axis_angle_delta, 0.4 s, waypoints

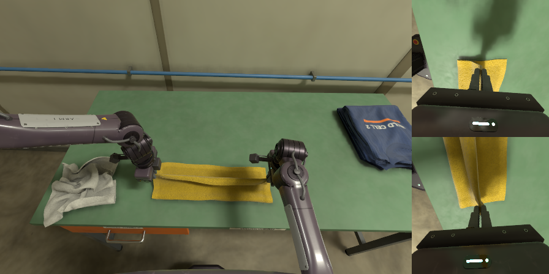R 462 -233 885, 10 0 -100, 99 -4 10, 4. L 478 196 885, 9 -1 -100, 99 -4 9, 4. Base. Head 0 52. Camera 131 1 1559, 61 0 -79, 0 -100 0

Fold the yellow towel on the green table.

right position: 3.2 -0.2 -3.0; rotation: 0.00 1.00 -0.05 3.2; gripper: 0.0
left position: 3.4 -0.1 -2.9; rotation: 0.14 0.98 -0.17 3.0; gripper: 0.0
base: 0.0 0.0 0.0
